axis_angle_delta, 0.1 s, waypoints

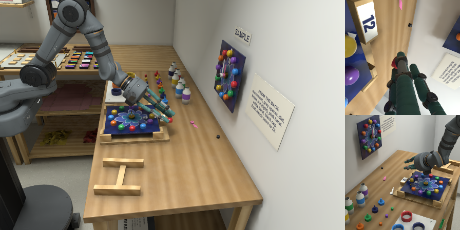R 705 -83 83, 77 -39 -51, 62 66 43, 27. Camera 551 -884 591, 18 83 -52, 98 -17 6

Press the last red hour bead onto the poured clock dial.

position: -4.1 6.6 0.2; rotation: 0.34 0.16 0.93 1.6; gripper: 1.9
